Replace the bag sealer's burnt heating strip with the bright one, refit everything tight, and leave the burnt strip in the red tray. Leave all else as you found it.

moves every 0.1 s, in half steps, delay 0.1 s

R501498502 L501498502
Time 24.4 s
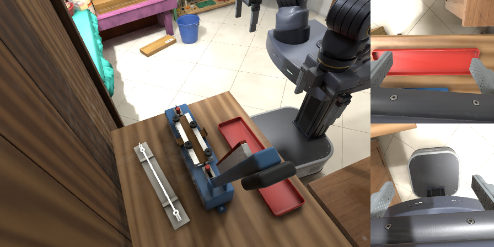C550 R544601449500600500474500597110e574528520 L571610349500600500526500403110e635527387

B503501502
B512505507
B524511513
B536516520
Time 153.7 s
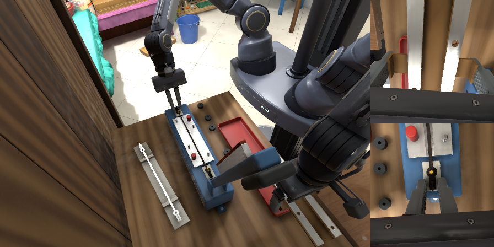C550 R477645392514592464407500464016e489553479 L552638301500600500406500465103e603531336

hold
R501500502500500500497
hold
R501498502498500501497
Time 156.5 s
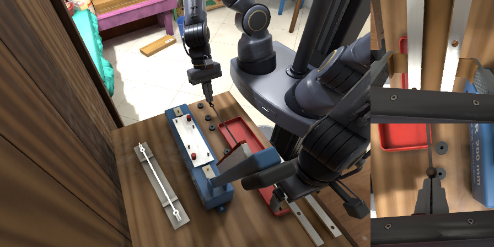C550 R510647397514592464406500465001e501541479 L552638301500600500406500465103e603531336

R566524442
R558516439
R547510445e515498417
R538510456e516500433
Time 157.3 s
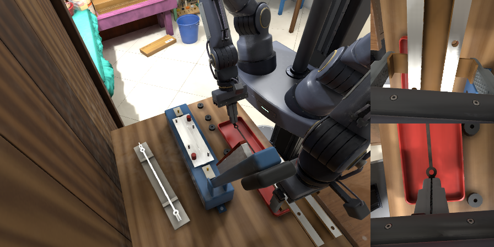C550 R528655379514592464407500464001e504540446 L552638301500600500406500465103e603531336

hold
hold
R500518503
R501536502
R503538503
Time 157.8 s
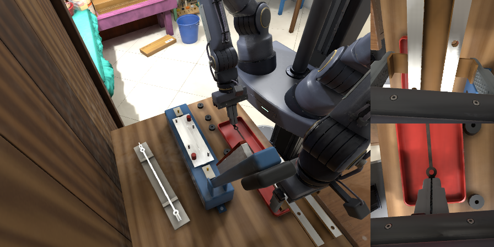C550 R528658379514592464407500464001e504540444 L552638301500600500406500465103e603531336

R501528502498502501519
hold
R501504502
R500500503
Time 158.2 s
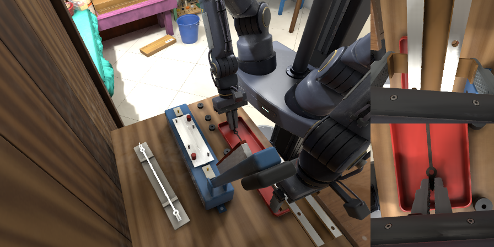C550 R528663378514592463406500465014e508541436 L552638301500600500406500465103e603531336

hold
hold
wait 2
R500480503500498500503
R496458501
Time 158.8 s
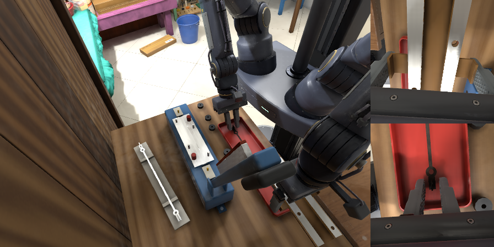C550 R528663379514592463406500465020e508541436 L552638301500600500406500465103e603531336

R476438500
R456428499
R436426497
R421432495
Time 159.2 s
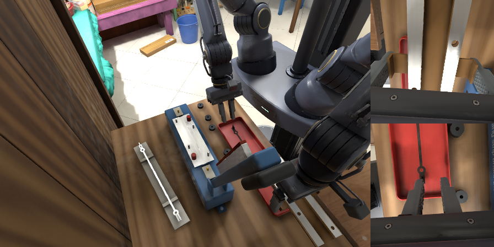C550 R521649378514592463407500464023e501541452 L552638301500600500406500465103e603531336

R410442491500498500500
R406454487500496500500
R399470482500494500500
R394484479500494500500e457548503
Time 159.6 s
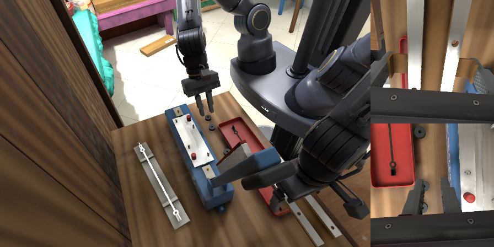C550 R502637375514592464407500462023e495545465 L552638301500600500406500465103e603531336

R395494478500494500500e457552493
R398500478500494500500e461550483
R397502476498494501500e462552475
R398508478500494503500
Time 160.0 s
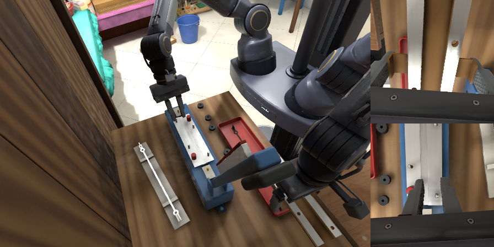C550 R481636371517592465409501458023e486555464 L552638301500600500406500465103e603531336

R398518478500494503500
R398528478500494500500
R408534480500494500500
R418540482498496501500
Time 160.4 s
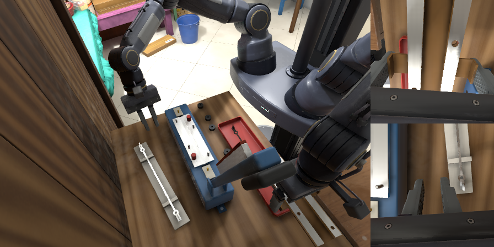C550 R456641365519592466412501453023e479568456 L552638301500600500406500465103e603531336

R437544486500496503500
R458546492
R480538496
R494526500498500501500
